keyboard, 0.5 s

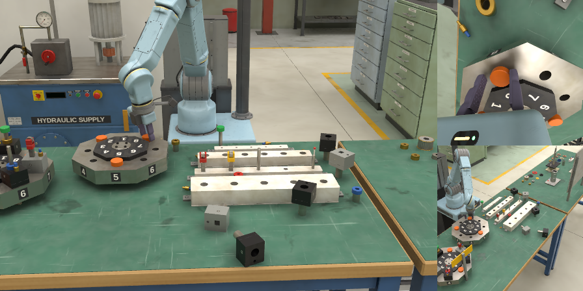R -210 572 1379, 14 98 11, 62 -1 -79, 42. Base. Camera 655, 0 40 92, 100 0 0

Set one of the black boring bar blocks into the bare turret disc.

> d26 r33 s2 q2 z13
